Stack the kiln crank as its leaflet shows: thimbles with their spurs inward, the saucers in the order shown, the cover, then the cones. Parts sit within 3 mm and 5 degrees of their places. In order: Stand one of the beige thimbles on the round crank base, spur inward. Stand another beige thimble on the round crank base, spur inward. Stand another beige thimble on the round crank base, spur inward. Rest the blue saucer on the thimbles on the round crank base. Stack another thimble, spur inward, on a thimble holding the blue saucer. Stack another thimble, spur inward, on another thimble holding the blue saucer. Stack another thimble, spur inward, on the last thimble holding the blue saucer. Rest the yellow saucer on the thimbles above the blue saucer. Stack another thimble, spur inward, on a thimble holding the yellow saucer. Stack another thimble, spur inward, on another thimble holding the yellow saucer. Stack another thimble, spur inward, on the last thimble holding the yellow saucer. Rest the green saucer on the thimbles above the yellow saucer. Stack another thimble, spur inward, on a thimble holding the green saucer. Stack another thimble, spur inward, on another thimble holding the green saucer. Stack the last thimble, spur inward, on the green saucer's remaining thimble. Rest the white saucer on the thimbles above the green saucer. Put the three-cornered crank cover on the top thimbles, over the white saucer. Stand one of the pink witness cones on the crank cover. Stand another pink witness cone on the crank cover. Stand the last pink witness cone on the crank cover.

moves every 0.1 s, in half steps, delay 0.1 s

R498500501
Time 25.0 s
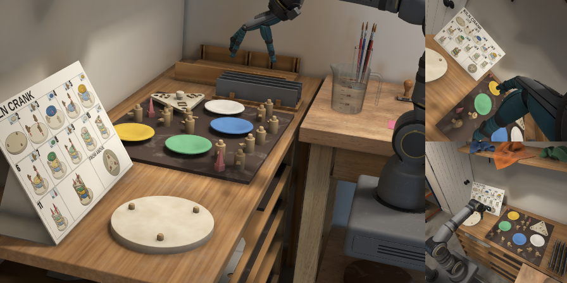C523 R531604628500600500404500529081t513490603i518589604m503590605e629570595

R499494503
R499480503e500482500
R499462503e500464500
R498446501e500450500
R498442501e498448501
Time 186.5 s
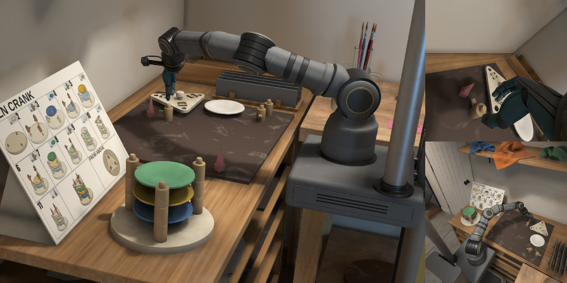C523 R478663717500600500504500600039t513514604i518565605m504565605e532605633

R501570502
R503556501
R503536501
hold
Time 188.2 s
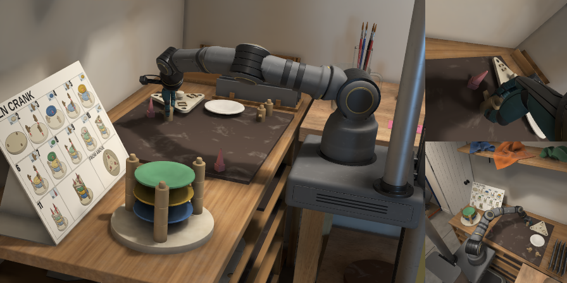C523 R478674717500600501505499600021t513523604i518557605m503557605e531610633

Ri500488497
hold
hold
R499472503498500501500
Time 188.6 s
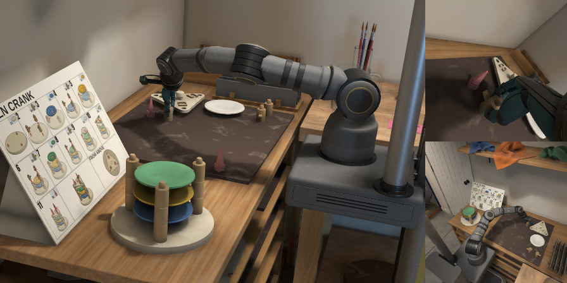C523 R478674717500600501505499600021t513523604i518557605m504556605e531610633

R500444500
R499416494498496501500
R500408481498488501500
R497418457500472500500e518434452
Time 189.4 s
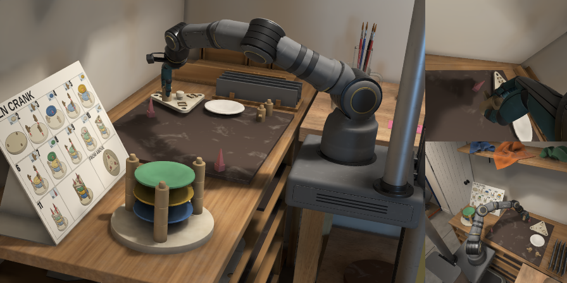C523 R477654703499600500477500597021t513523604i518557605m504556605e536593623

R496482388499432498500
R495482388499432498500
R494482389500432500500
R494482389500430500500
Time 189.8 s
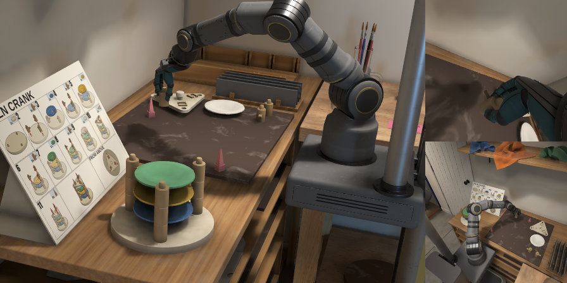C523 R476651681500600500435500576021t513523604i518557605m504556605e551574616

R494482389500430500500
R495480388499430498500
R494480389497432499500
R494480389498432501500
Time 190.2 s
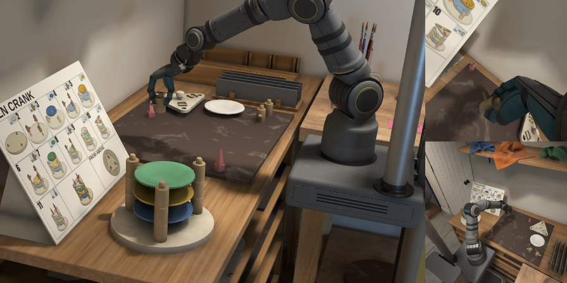C523 R475648663500600501411500546021t513523604i518557605m504556605e560566619

R494480389498432501500
R494480389498430501500
R494480389497430499500
R492482390497430499500
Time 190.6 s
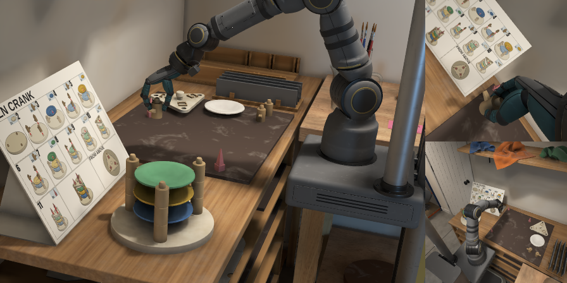C523 R474645643499600500400499505021t513523604i518557605m504556605e567562624

R492482390497432499500t502514496
R492480390498432501500
R494482389498432501500e483508491
R494482389498430501500
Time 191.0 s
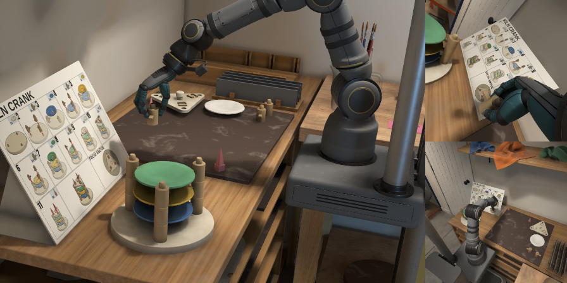C523 R473641623499600500407499464021t513523604i518557605m504556605e568562625

R494482389499430498500
R494480389499430498500
R494482389498432501500
R491482389498432501500
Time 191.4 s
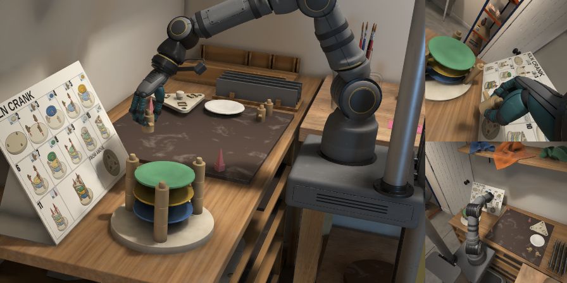C523 R472638603500600500431500428021t513523604i518557605m504556605e563564623

R488482388498432501500
R480482390500436500500
R476484395498442501500
R478488417498456501500
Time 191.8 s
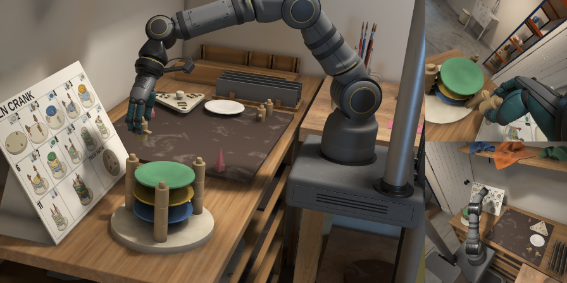C523 R469635580499600500470500405021t513523604i518557605m504556605e550574618

R483492445497470499500
R491496473498484501500
hold
hold
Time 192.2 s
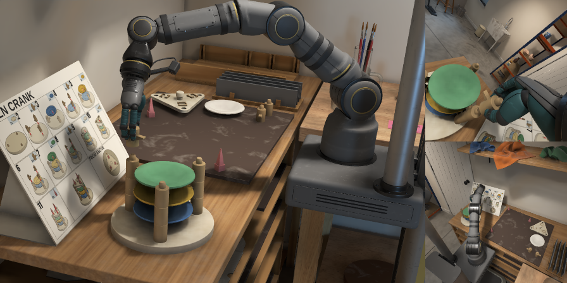C523 R467634573500600499483499401021t513523604i518557605m504556605e545580616

hold
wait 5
R500496504
hold
hold
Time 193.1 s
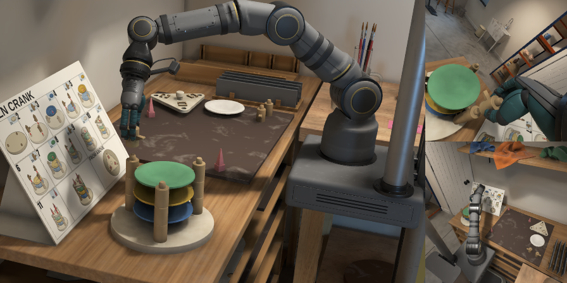C523 R467634573499600499483499401021t513523604i518557605m504556605e545580616

hold
R501510502499496498500
R502520503498494497500
R502530503
R502532503
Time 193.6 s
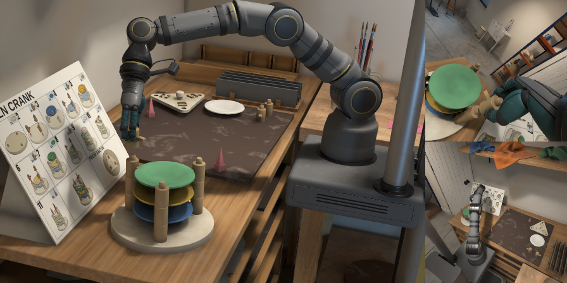C523 R467635573500600498485498401021t513523604i518557605m504556605e544581616

R501528502500498500500
R501522502
R501518502
R501516502
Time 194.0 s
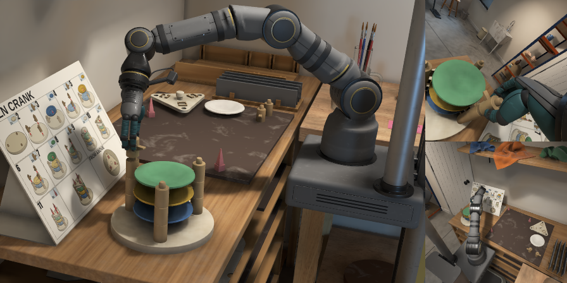C523 R467641573500600498486498401021t513523604i518557605m504556605e543582616

hold
hold
hold
Rt502511497i499492498m500497499
Rt501504499i500497499m500499499
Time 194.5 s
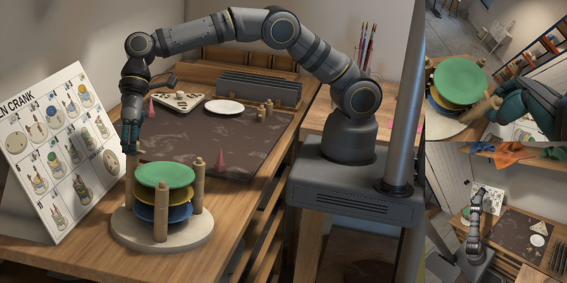C523 R467643573501600498487498401021t513523604i518557605m504556605e543583617

Rt500499500i500501500m500501500
Rt500499500i500501500
Rt500498500i500502500m500502500
Rt500498500i500502500m500503500
Rt500497500i500503500m500504500
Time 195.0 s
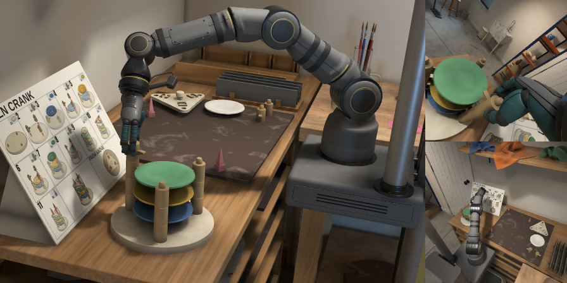C523 R467643573501600498487498401026t513520604i519560605m504558605e543583616

hold
Rm500502500
Rt500498500i499501500
R501494502t500497500i499503500m500503500
R501464506500502500500t500496500m500504500
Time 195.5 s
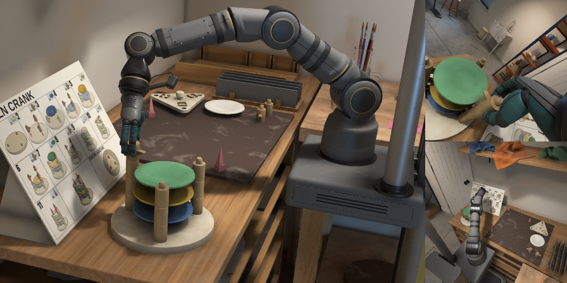C523 R467643573501600498486498401032t513517604i518562605m504562605e543583616

R503432512500506500500
R508424537500518500500
R513438564500532500500i500501500
R520466598500548500500e568432524
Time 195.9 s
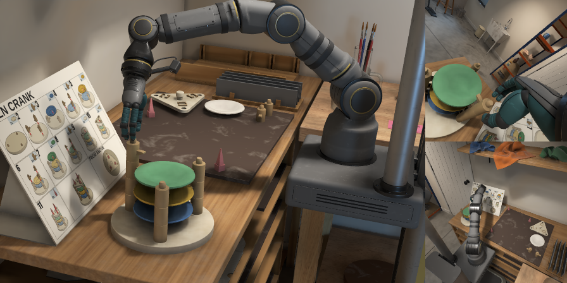C523 R468633576500600498480498402038t513514604i518564605m504565605e545579617

R524488621500558500500
R529502632500564500500
R529508637502568499500
R529510637502568499500
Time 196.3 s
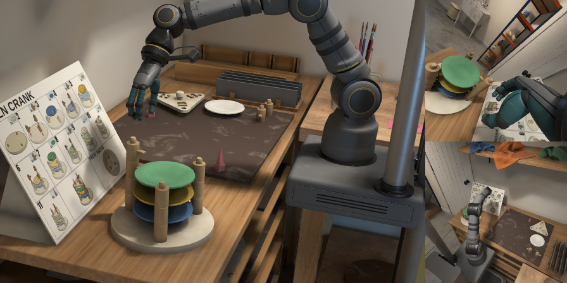C523 R472631600499600498443498418039t513514604i518565605m504565605e561565623

R529510637502568499500
R529508637500568500500
R529508637500568500500
R527508638502568499500
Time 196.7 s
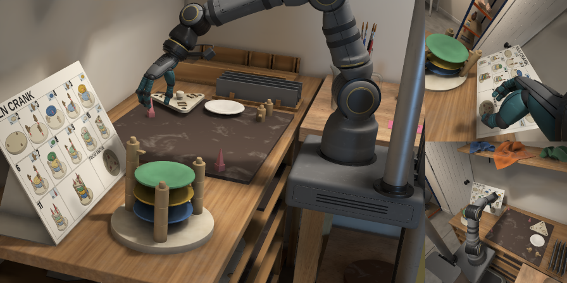C523 R478633624498600498414498449039t513514604i518565605m504565605e572560627

R526508636501566497500
R526508636501568497500
R528510635502568499500
R533514632502568499500
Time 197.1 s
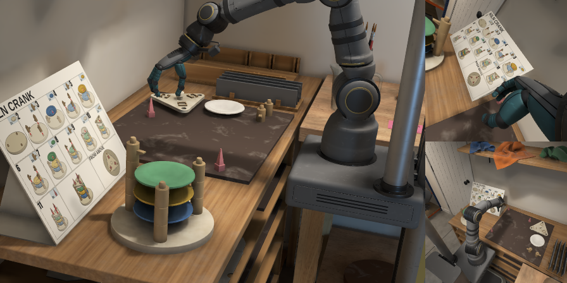C523 R482634645499600499401499483039t513514604i518565605m504565605e576559628

R539522626502566499500
R550532617502566499500
R557542610502566499500
R565548603500568500500
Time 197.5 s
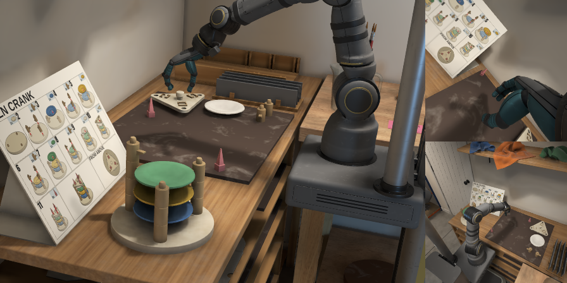C523 R489638667499600499403499525039t513514604i518565605m504565605e578559630

R567550600500568500500
R573546594502568499500
R580538590502568499500e480504482
R587530585502568499500
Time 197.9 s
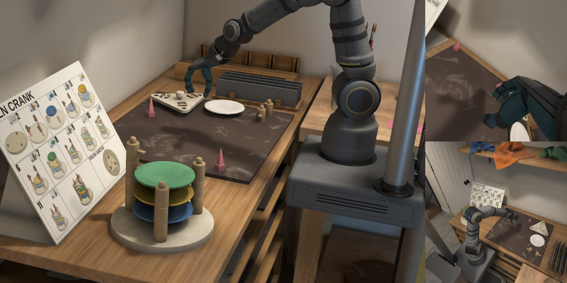C523 R502647685499600499422500562039t513514604i518565605m504565605e577559630

R590524583502568499500
R590522583501570497500
R589522582501570497500
R591520581501570497500
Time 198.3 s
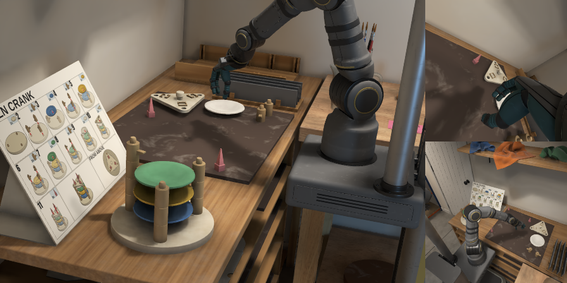C523 R518651699499600499454500589039t513514604i518565605m504565605e572560626

R591520581502570499500
R591520581502570499500
R591522581501570497500
R589522577499568498500
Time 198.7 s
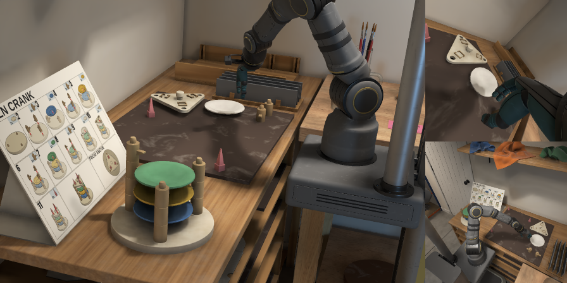C523 R536655716499600500501500600039t513514604i518565605m504565605e558567625

R581520572499562498500
R565514557502548499500
R544510539502532499500
R521506520502516499500
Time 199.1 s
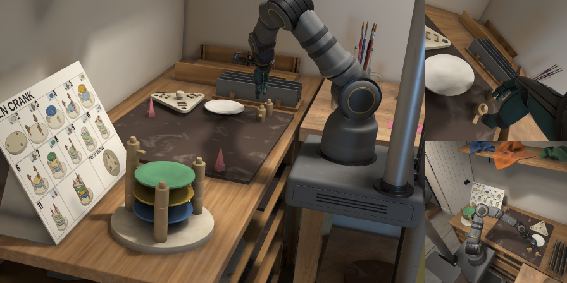C523 R548658726500600500531500595039t513514604i518565605m504565605e551574631

hold
R501500502
hold
hold
hold
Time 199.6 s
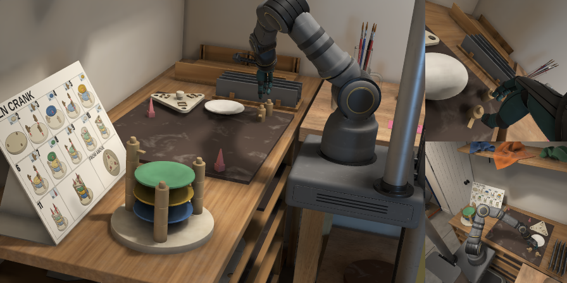C523 R550659727500600500535500594039t513514604i518565605m504565605e549576632

hold
hold
hold
R499500498
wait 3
R497522499
